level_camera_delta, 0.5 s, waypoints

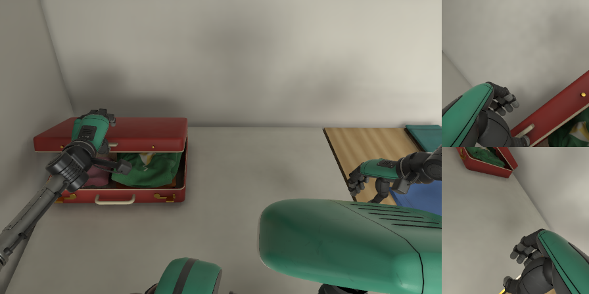R 378 632 567, 0 100 1, -59 -1 81, 30, tips 15 24 124, 21 69 125, 4 70 125, -13 70 122, -28 72 109. L -267 551 680, -3 74 67, -4 67 -74, 50, tips 15 -14 124, 21 -79 126, 4 -79 125, -13 -79 122, -28 -82 109. Base. Camera 769, 2 65 76, 100 -4 0

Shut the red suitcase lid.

R500500500500500500501t500500500i500501501m500500500r500500501l500500500 L500509496500500500498t499499500i500500500m500500500r500500500l500501500 B500500500
